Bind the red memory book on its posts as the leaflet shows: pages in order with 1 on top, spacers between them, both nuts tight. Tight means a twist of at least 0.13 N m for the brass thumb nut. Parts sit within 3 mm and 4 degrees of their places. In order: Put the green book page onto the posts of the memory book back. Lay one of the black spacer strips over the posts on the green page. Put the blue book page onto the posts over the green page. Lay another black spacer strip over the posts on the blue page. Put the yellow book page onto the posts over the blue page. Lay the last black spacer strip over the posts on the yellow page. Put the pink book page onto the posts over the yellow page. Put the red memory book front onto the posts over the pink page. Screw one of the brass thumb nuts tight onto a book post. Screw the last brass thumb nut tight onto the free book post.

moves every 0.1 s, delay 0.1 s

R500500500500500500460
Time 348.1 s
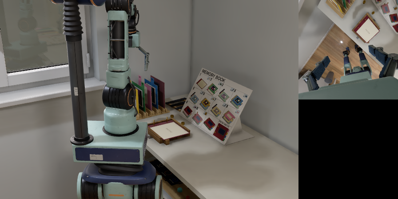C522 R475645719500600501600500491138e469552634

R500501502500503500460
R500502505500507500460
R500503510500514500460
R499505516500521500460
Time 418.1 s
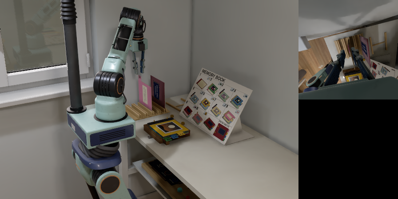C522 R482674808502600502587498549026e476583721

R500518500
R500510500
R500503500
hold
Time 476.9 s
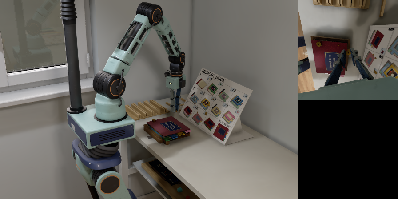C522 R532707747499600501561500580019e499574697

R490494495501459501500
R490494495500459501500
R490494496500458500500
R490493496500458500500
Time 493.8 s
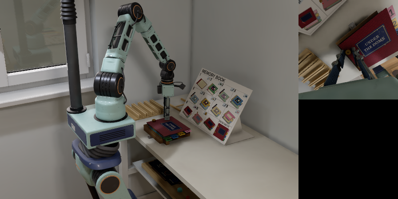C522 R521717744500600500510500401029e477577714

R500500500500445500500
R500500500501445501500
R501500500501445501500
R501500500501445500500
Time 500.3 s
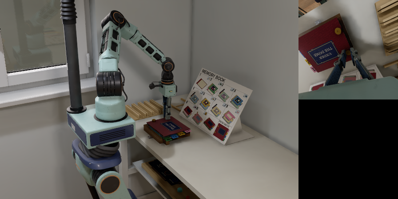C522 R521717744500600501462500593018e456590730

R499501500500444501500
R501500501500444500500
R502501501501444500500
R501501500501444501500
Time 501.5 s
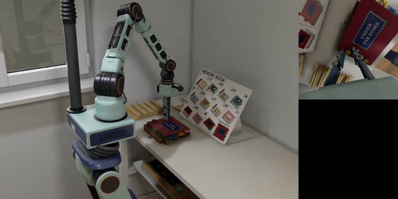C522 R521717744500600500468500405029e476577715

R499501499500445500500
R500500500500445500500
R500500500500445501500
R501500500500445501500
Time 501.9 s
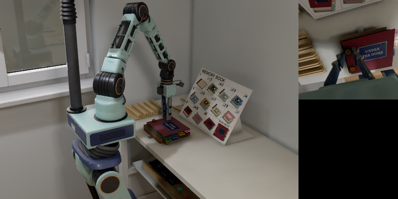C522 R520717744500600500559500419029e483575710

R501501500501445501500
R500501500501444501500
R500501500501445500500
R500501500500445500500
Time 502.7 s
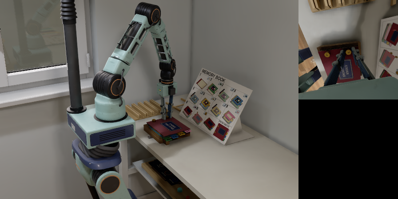C522 R521717744500600500578500563024e497575700

R499500499500496500500
hold
hold
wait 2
R499500499500524500500
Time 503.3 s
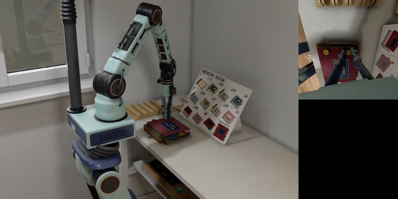C522 R521717744500600500572500569019e498575699

R499501499500548500500
R499501499499556500500
R499501499499556500500
R499501499499557500500
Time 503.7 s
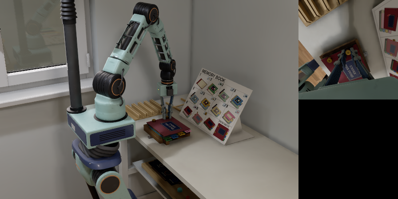C522 R521717744500600501598500520018e494575702

R499501500499556500500
R499501500499556500500
R499501500499555500500
R499501500499555500500
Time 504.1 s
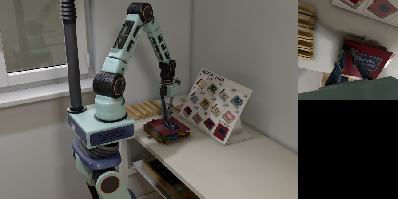C522 R521717744500600500585500448018e487575707

R499501499499555500500
R499501499499555500500e481505514
R499501499499552500500
R500500500500490500500
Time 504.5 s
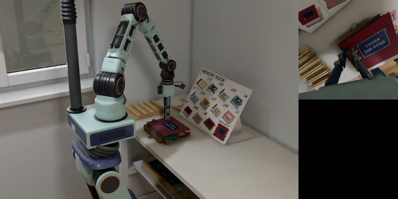C522 R521717744500600501507501400018e480576712

hold
hold
hold
hold
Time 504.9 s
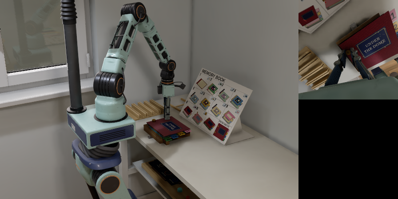C522 R521717744500600501515501401018e481576712

R500500500500523500500
R500500500500545500500
R500501500499552500500
R500501500499553500500
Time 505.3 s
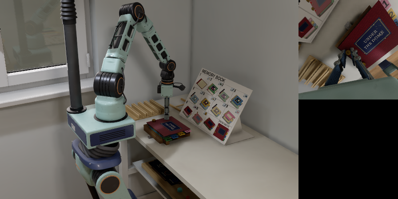C522 R521717744500600501482501402018e478577714

R500501500499553500500
R500501500499551500500
R500501500499535500500
R500501500500519500500
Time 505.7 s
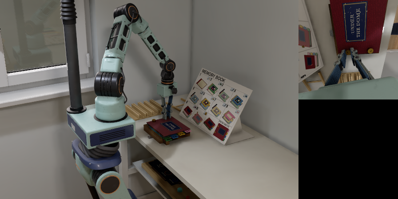C522 R521717744500600501417501444018e471579719

R500501500500512500500
R500501500500511501500
R499501500499510501500
R499501500499512500500
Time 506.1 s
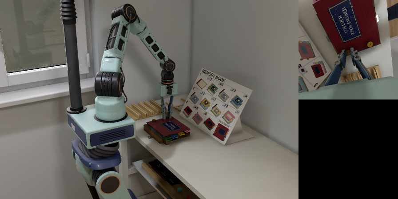C522 R521717744500600501406500466018e469580720

R500500500500498500500
hold
hold
hold
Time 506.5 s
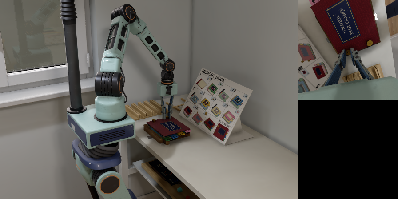C522 R521717744500600501405500468018e469580720

hold
R500500500500508500500
R500500500500517500500
R500500500500518500500
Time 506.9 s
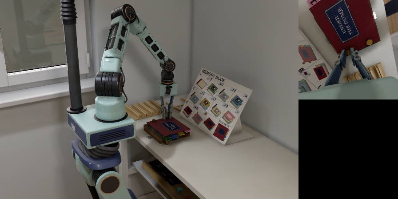C522 R521717744500600501403500476018e469581720

R500500500500515500500
R500500500500509500500
hold
hold
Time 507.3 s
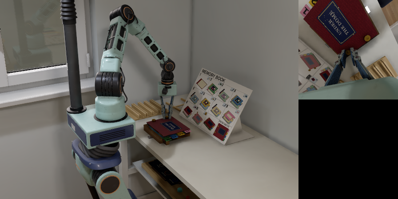C522 R521717744500600501400500494018e467581722

R500500500500506501500
R500500500500511501500
R500500500500511500500
R500500500500509500500
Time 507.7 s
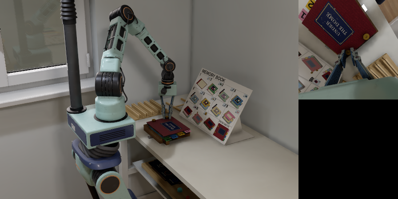C522 R521717744500600501400500503018e467582722

R500500500500506500500
hold
hold
R500500500500501500514
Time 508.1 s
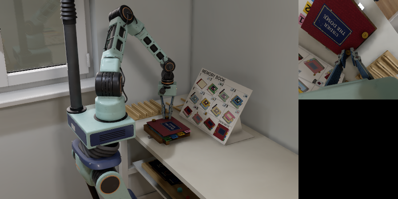C522 R521717744500600501400500510018e466582723

hold
hold
R500501500500500500500
R500501500
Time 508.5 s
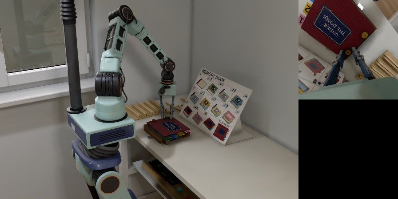C522 R521717744500600501401500510032e466582723

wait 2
R500492500
R499480499500500500528
R492465495
R485455491
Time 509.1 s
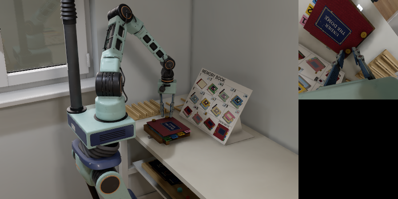C522 R521714744500600501401500510032e464580720

R477452487
R473456486
R478467488e478480470
R486479492e486489481
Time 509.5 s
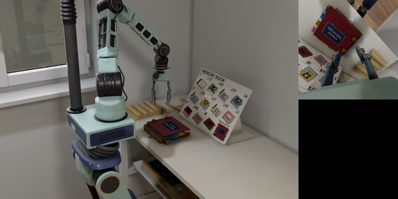C522 R512693739500600502401500510060e453566705

R493491497e495495491
hold
hold
hold
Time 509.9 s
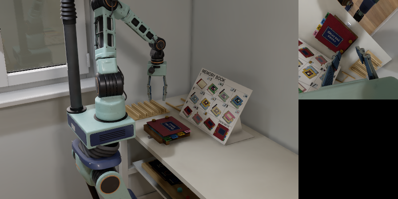C522 R508687737500600502401500510060e450563699

hold
hold
hold
hold
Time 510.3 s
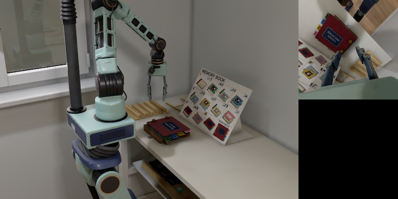C522 R508687737500600501401500510060e450563699

hold
hold
hold
hold
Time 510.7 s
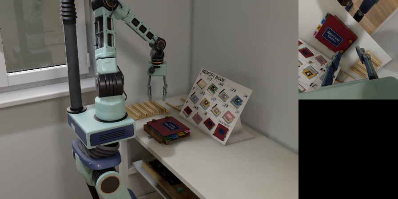C522 R508687737500600501401500510060e450563699

done
